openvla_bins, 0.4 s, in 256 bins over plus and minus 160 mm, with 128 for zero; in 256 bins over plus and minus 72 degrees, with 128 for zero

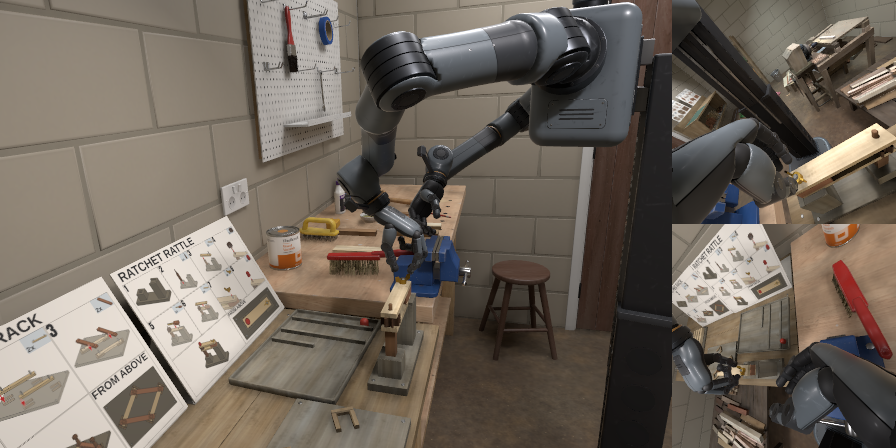R 241 -10 1166, 13 54 -83, -63 69 35, 23, tips 17 27 123, 25 67 125, 6 67 124, -14 67 121. L 148 93 1012, 3 96 26, -97 -3 23, 18, tips 17 -29 124, 25 -64 124, 6 -64 125, -13 -40 66. Base. Camera 538, -5 -96 -28

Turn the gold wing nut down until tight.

128 128 128 128 128 128 63 128 128 128 128 128 128 128 128 128 128 128 128 126 128 127 125 43 104 49 128 128 128 128 128 128 128 128 128 128 128 128 128 128 128
